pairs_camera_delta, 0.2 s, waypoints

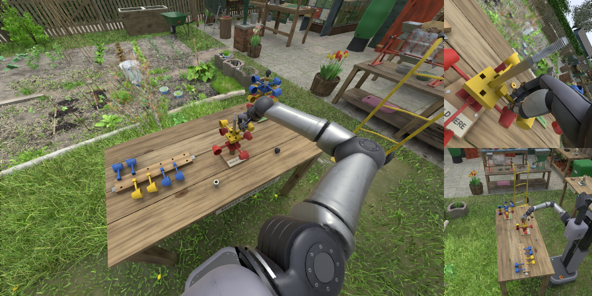R 99 -89 707, 4 66 75, -45 -66 60, 2, tips 12 31 104, 20 45 105, 5 45 105, -8 36 47. Base. Head -33 50. Camera 646, 0 -64 -77

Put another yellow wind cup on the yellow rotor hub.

position x=+0 y=+2 z=+2 rotation rx=+0.2 ry=-0.5 rz=+0.4 grip=+1 thumb thumb_x=+0 thumb_y=-2 thumb_z=+0 index index_x=+1 index_y=+1 index_z=+0 middle middle_x=+0 middle_y=+1 middle_z=+0 ring ring_x=+0 ring_y=+0 ring_z=+0 | base forward=+0 left=+0 turn_left=+0.0 | head pan=+0.1 tilt=+0.0
